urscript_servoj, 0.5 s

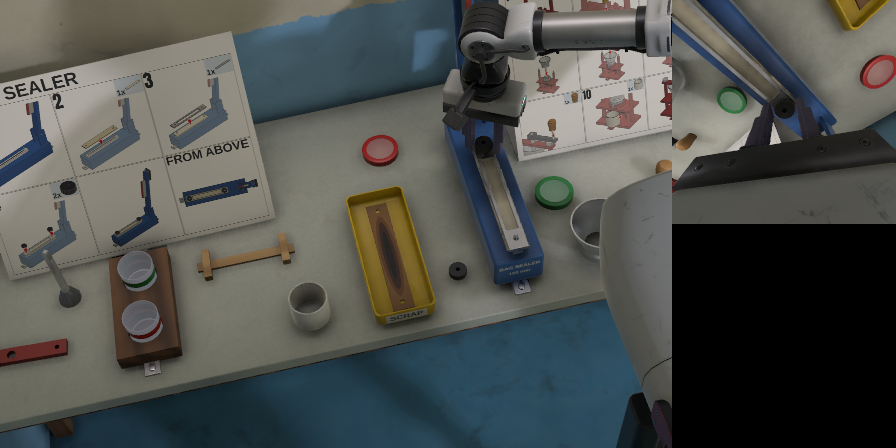R joints 30 97 -99 97 -84 80 -83, 744 161 95, 0 1 -100, 52 86 1, 32. Torso joints 656. Camera -313 453 1384, 60 -3 -80, -19 -98 -10
servoj([0.5289, 1.6909, -1.7228, 1.6972, -1.4688, 1.3984, -1.4465])
rq_move(180)
set_torso([0.656])

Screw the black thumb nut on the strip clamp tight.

servoj([0.5315, 1.6651, -1.6996, 1.6973, -1.4936, 1.4257, -2.5734])
